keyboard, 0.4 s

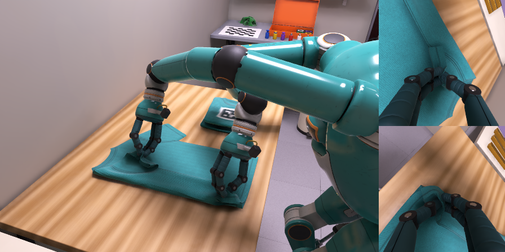R 101 536 604, -27 84 -47, -87 -43 -26, 0, tips 0 -8 145, 12 7 147, -12 7 146. L -125 528 760, -19 83 -53, -76 -46 -45, 0, tips 0 6 146, 12 -6 148, -12 -6 147. Base. Camera 572, 1 50 86, 100 -2 0

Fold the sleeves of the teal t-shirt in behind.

R> f1 w3 k2 e4 l2 L> d4 f9 w10 k1
